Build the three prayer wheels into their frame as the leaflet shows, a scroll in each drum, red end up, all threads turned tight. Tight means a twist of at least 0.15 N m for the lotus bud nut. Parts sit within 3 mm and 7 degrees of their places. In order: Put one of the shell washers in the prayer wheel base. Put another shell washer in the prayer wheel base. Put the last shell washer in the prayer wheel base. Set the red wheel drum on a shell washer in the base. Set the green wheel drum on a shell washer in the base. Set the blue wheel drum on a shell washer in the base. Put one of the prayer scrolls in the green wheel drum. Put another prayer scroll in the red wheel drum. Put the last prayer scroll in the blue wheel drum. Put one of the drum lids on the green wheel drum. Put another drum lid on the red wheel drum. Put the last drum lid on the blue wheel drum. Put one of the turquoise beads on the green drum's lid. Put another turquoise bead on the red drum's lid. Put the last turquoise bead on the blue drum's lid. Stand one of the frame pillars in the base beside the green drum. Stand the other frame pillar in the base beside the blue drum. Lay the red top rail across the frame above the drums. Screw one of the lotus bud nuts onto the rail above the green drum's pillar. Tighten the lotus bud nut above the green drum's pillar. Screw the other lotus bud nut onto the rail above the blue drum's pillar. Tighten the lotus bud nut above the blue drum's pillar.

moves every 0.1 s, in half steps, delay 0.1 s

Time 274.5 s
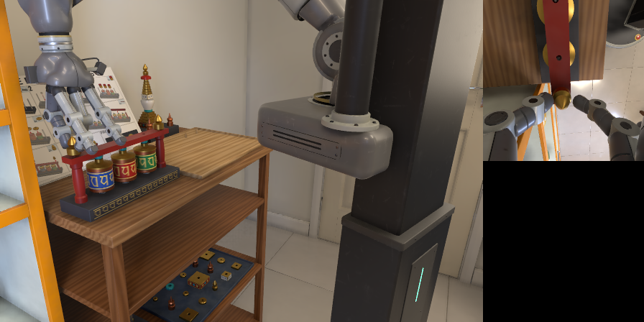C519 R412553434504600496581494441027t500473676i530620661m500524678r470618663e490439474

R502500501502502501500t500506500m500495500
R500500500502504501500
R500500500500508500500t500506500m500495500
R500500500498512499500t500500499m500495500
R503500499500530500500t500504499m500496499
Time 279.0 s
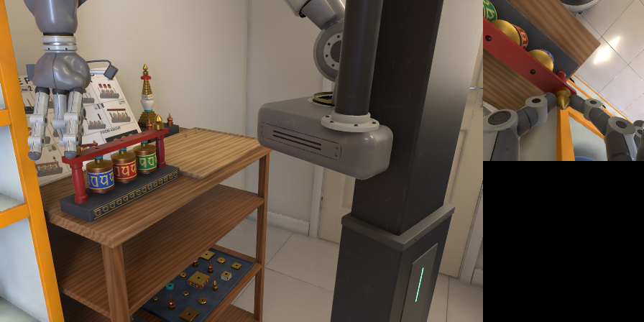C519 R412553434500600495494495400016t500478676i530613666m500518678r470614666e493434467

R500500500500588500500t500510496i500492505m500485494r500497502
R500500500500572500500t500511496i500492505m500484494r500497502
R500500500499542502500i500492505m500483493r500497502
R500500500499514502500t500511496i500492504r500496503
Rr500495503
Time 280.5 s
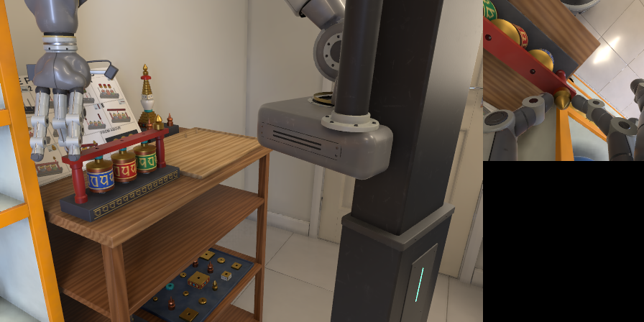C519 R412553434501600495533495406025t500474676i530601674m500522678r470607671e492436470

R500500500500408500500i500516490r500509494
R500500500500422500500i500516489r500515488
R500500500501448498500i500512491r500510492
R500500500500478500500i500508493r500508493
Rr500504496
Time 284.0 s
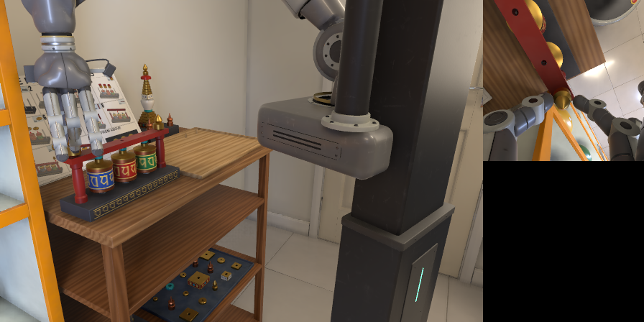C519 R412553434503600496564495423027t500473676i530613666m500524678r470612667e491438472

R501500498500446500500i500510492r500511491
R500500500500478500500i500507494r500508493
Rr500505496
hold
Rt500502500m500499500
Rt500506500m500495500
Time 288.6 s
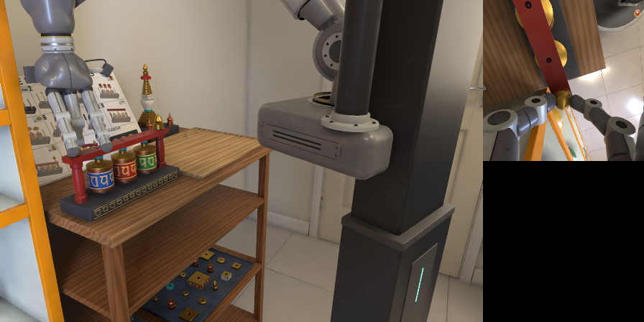C519 R412553434502600495549495413016t500478676i530617664m500518678r470621660e491437472

R501498498500598500500t500513495i500494504m500483493r500492506
R501498498500600500500i500494504r500492506
R501498498500598500500i500494504r500492505
R501498498500586500500i500492505r500492505
R500498500500572500500t500512496i500492505r500492505
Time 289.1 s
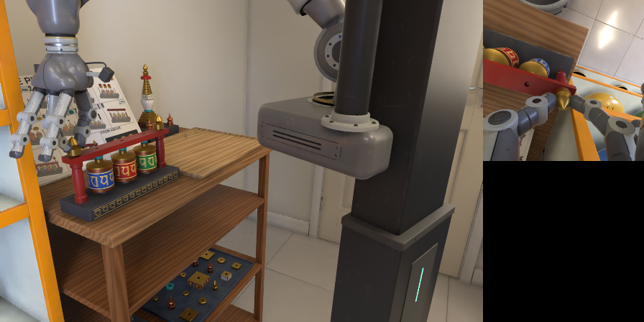C519 R412553434498600496460495408016t500479676i530608670m500518678r470608669e494433464

R500498500499542502500r500492505
R500498500499514502500i500496502r500492505
Rr500492504
Ri500497501
R501498498500496500500t500509497m500487495r500498501
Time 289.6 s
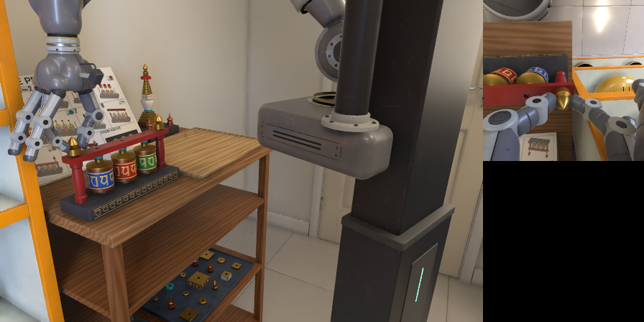C519 R412553434497600496443495418016t500479676i530601674m500518678r470597675e495432462

R501498498500484500500t500503499i500501500m500496499r500502499
R500498500500468500500t500499500m500501500r500503499
R500498500500450500500t500498500m500502500r500503499
R500500500500434500500t500497500m500503500
R500500500500418500500t500497500m500503500
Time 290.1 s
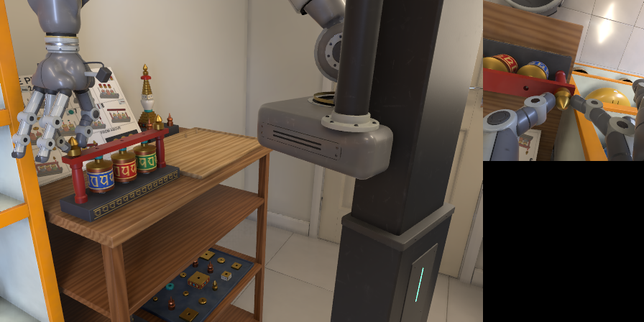C519 R412553434499600495478495403021t500476676i530602674m500520678r470600674e494433466

R500500500500406500500
R500502500500400500500
R502500501500400500500i500505497m500502500r500505497
R500500500500410500500i500511493r500514491
R500500500500422500500i500516489r500515490
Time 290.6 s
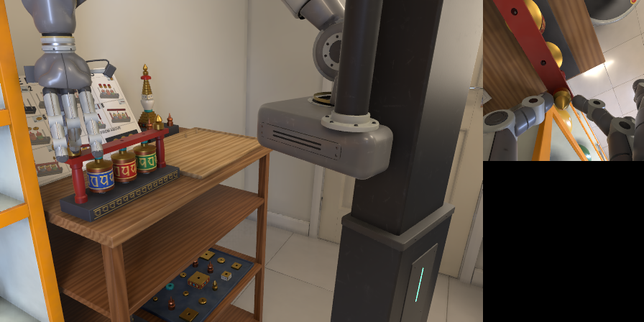C519 R412553434503600496564495423026t500474676i530606671m500523678r470605671e491438473

R500500500500446500500i500516488r500515489
R500500500500478500500r500512491
Ri500508493r500509493
hold
Rt500502500i500503497m500499500r500502498
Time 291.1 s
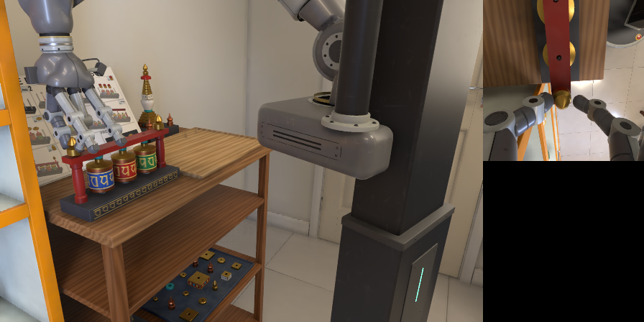C519 R412553434504600496581495441027t500474676i530623658m500524678r470624658e490440474

R502500501500502500500t500506500m500495500
R502500501500504500500
R500500500500508500500t500501500m500495500
R500500500500512500500t500500499m500494500e501502503
R502500501500530500500t500504499m500496499r500502498
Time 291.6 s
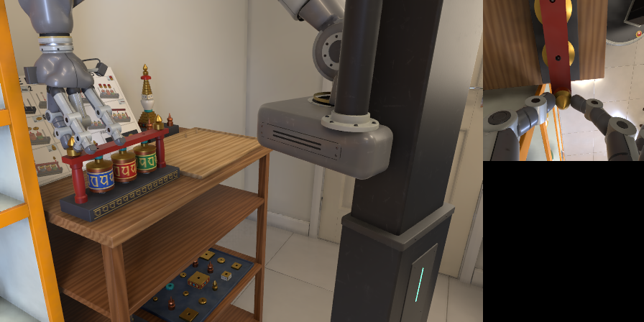C519 R412553434504600496577495436020t500476677i530624657m500519679r470622659e490440474

R502500501500556500500t500508498i500496504m500492497r500500499
R500500500500576500500t500509498i500495505r500498502
R500500500500590500500t500509497i500493506m500490496r500497502
R501500498500598500500t500509497i500493506m500489495r500497502
R501500498500600500500t500509497i500494504m500487495r500497502
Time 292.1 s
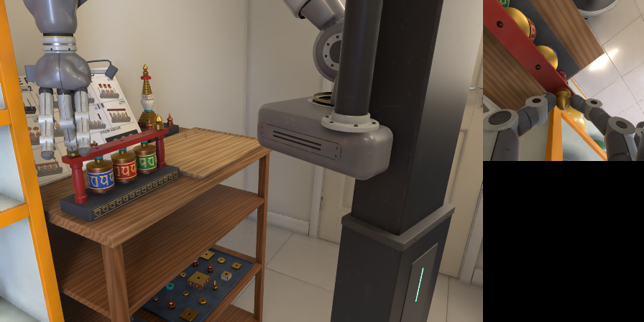C519 R412553434500600495513495401017t500478676i530618663m500519678r470615665e493436469

R501500498500598500500t500510497i500494505r500499501
R500500500500588500500m500486494r500501499
R500500500500572500500t500511496i500493504m500484494r500501499
R500500500500542500500t500512496i500497502m500483493r500499501
Ri500499501m500482493r500495503
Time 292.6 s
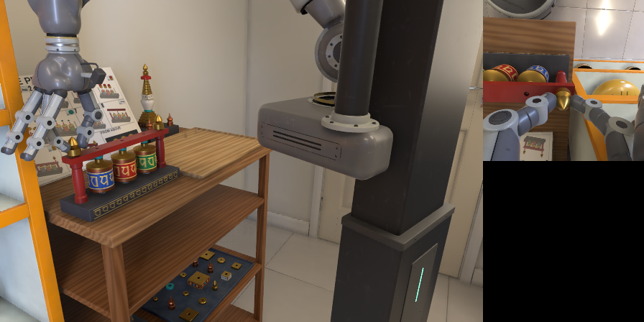C519 R412553434497600496444495417016t500479676i530607671m500518678r470612667e495432462

Rt500511496i500502498m500484494r500493504
R500500500499500502500t500507497i500501499m500490496r500495503
Rt500506498m500492497r500495503
Ri500496502r500495503
R500500500500496500500t500505499i500497502m500493498r500497502
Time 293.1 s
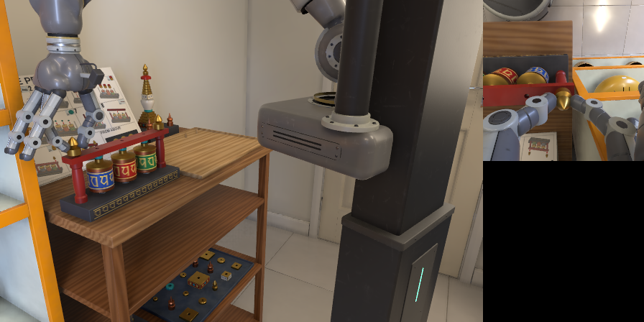C519 R412553434497600496443495418017t500478676i530608670m500519678r470605672e495432463

R500500500500484500500t500502499i500499500m500497499r500501499
R500500500500468500500t500499500i500502499m500501500r500504498
R500500500500450500500t500498500m500502500r500503498
R500500500500434500500t500497500i500502499m500503500
R498500499500418500500t500497500m500504500
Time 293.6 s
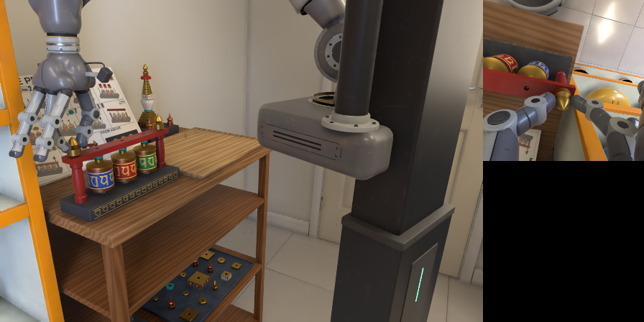C519 R413553434498600495471495404021t500476676i530607670m500521678r470605671e494433465

R500500500500406500500t500497500m500503500
R500500500500402500500i500506496r500507496
R499500502501402498500t500499500i500508495r500509494
R500502500501408498500i500511492r500512491
R498500499500420500500i500509493r500509493
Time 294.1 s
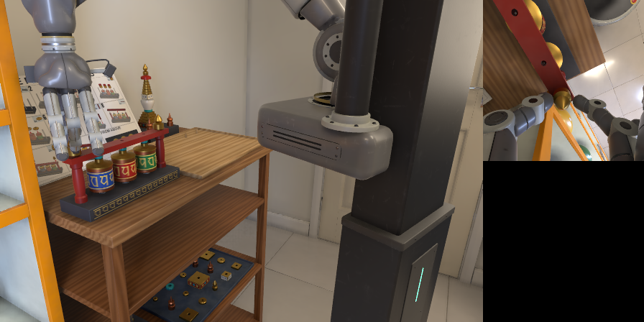C519 R412553434503600496564495423027t500473676i530616665m500524678r470614666e491439473

R500500500500446500500i500505496r500510492
R502500501i500505496
Ri500505495r500504496
R500500500500500500500r500502498
Ri500504496
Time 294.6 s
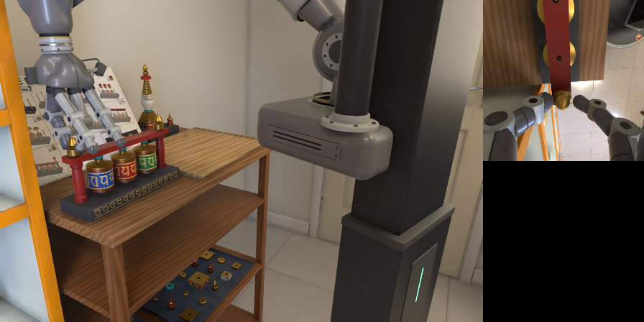C519 R412553434504600497581495441027t500473676i530620661m500524678r470623658e490440474

Rt500502500m500498500
R500500500500502500500t500506500m500494500r500501499
R500500500500506500500
R500498500500510500500t500506500i500504496m500494500
R503498499500512500500t500502499m500498499
R503500499500528500500t500506498i500503497m500492497r500498502
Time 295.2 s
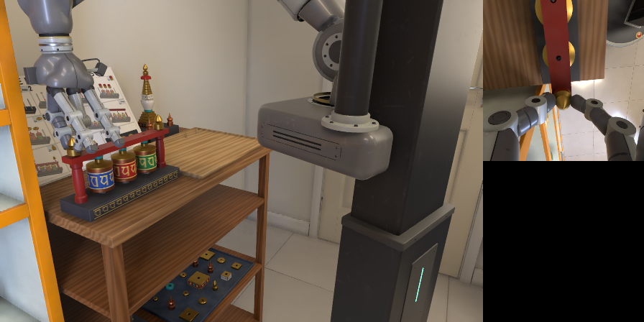C519 R412553434504600497577495437019t500477677i530620661m500519679r470625657e490439473

R503500499500554500500t500507497i500500499m500490496r500494506
R502500501500576500500t500509497i500498501m500489496r500493506
R500500500500592500500t500510497i500497502m500488496r500492506
R500500500500598500500i500499501m500487495r500492506e511484483
R502498501500600500500t500510496i500500499m500486495r500492506
